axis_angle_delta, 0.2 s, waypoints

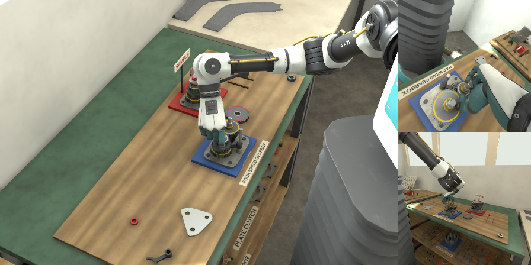R 315 -376 93, -18 -1 -98, 16 99 -3, 20, tips 17 22 107, 17 71 108, 6 44 66, -10 43 58, -22 41 53. Camera 523 568 1074, -10 -70 -70, -99 14 1

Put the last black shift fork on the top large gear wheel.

position: 0.0 0.0 0.0; gripper: 2.0; thumb: 0.0 0.0 0.0; index: 0.0 0.1 0.0; middle: 0.0 0.0 0.6; ring: 0.0 -0.2 0.3; little: 0.1 -0.1 0.4
